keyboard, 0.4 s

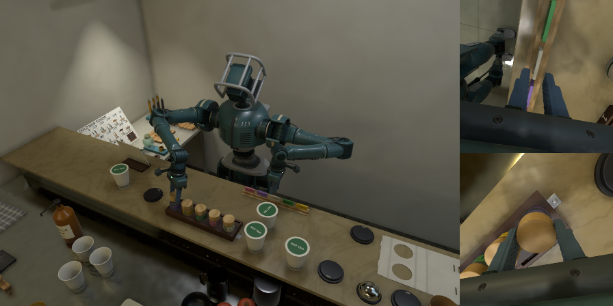R -269 960 1020, -19 98 -12, -54 0 84, 48. L 194 976 1075, 0 100 1, -46 1 -89, 19. Base. Camera 1063, -1 58 81, 100 2 0

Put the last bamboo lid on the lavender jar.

R> a4 f5 s3 x10
